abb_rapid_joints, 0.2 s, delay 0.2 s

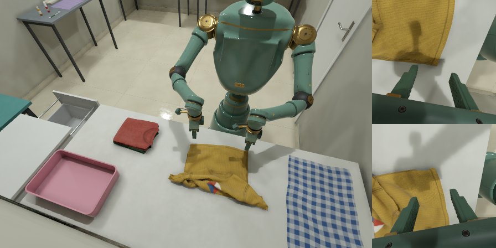R joints 59 22 -52 79 98 -127 -17, 535 -166 144, 0 1 -100, -97 -23 -1, 56. L joints 54 18 -55 83 92 -126 4, 496 113 105, 0 1 -100, -100 -1 0, 56. Torso joints 387. Base. Camera 1112 9 964, -58 -23 -78, -32 95 -3
T_ROB_R: MoveAbsJ [59.3,22.2,-52.1,78.6,98.2,-127.1,-16.7], vmax, fine, tool0;
T_ROB_R: g_MoveTo 55.8;
T_ROB_L: MoveAbsJ [53.8,17.6,-55.5,82.8,92.4,-126.0,3.9], vmax, fine, tool0;
T_ROB_L: g_MoveTo 56.3;
Set_torso [386.9];
Set_base [0.0,0.0,0.0];

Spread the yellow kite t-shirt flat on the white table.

T_ROB_R: MoveAbsJ [56.9,21.3,-51.8,76.6,93.5,-123.3,-21.4], vmax, fine, tool0;
T_ROB_L: MoveAbsJ [52.1,17.1,-55.5,81.4,88.9,-122.9,-0.3], vmax, fine, tool0;
Set_base [-0.1,0.0,0.0];
